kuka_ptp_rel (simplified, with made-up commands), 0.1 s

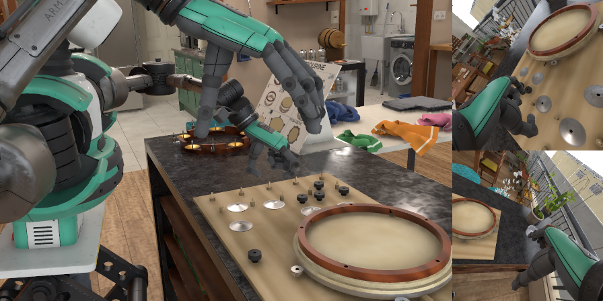R joints 99 104 -41 129 96 -102 41, 302 -394 328, 5 -2 -100, 96 -29 5, 96, tips 15 -12 123, 21 106 124, 4 106 125, -13 107 122, -28 104 102. L joints 94 55 -91 125 61 -62 49, 453 80 68, 0 -1 -100, -88 48 0, 31, tips 16 -15 107, 16 -79 108, 6 -43 74, -10 -40 66, -22 -39 59. Torso joints 278. Base. Camera 193 -840 444, 16 94 -30, 98 -19 -6

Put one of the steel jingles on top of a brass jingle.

R: PTP_REL {A1 -0.03, A2 0.17, A3 -0.17, A4 0.16, A5 -0.01, A6 0.21, A7 0.02}
L: PTP_REL {A1 0.40, A2 -0.71, A3 -1.12, A4 -0.58, A5 0.15, A6 1.27, A7 -0.67}
L: GRIP(31.4)
SET_torso({t1 0.9})
